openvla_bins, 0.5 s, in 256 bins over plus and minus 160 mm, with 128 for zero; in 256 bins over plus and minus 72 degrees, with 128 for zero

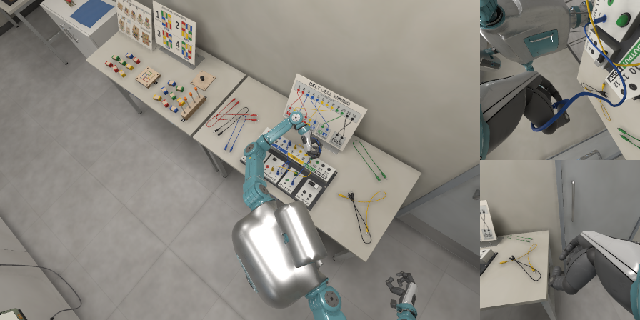R 641 484 1160, -22 -30 93, 89 -45 6, 9, tips 17 30 106, 18 64 108, 6 44 74. L 418 -38 1413, 88 41 23, 32 -89 34, 1, tips 18 -35 106, 19 -57 108, 7 -45 62. Base. Camera 2387, -13 -39 -91

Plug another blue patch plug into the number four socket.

128 128 128 128 128 128 24 128 128 128 128 128 128 128 128 128 128 128 128 128 128 128 0 128 128 128 128 128 128 128 128 128 86 242 120
